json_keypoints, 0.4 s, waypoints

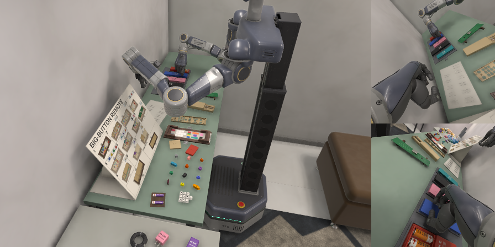R 426 -375 24, 0 4 -100, -1 100 4, 8, tips 17 31 106, 18 63 107, 6 44 68, -10 41 60, -22 40 55. L 531 104 204, 0 0 -100, -6 100 0, 8, tips 17 -31 106, 18 -63 108, 6 -43 74, -10 -41 66, -22 -39 59. Base. Camera 136 1215 915, 12 -76 -63, -98 -18 3
{"right": {"points": [426.0, -379.6, 143.4, 426.1, -388.9, 23.0, 426.0, -361.1, 24.1], "thumb": [17.5, 30.7, 106.0], "index": [17.8, 63.3, 107.2], "middle": [6.5, 43.7, 67.9], "ring": [-9.6, 41.0, 60.4], "little": [-21.6, 40.0, 54.8]}, "left": {"points": [530.6, 104.0, 324.5, 529.8, 118.3, 204.5, 531.4, 90.7, 204.4], "thumb": [17.3, -30.7, 106.0], "index": [17.7, -63.4, 107.6], "middle": [6.5, -43.1, 73.7], "ring": [-9.7, -40.7, 66.1], "little": [-21.7, -38.7, 59.3]}, "base": [0.0, 0.0, 0.000]}

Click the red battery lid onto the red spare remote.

{"right": {"points": [419.7, -329.5, 182.9, 419.1, -343.7, 62.3, 421.9, -306.7, 63.7], "thumb": [16.6, 21.3, 106.9], "index": [16.4, 73.0, 107.7], "middle": [6.5, 43.7, 73.3], "ring": [-9.5, 38.9, 64.5], "little": [-21.0, 38.4, 59.2]}, "left": {"points": [530.3, 104.6, 324.3, 529.6, 118.8, 204.3, 531.2, 91.2, 204.2], "thumb": [17.3, -30.6, 106.0], "index": [17.6, -63.4, 106.9], "middle": [6.5, -43.2, 73.0], "ring": [-10.5, -40.7, 65.5], "little": [-21.5, -38.7, 59.2]}, "base": [0.1, 0.0, 0.000]}
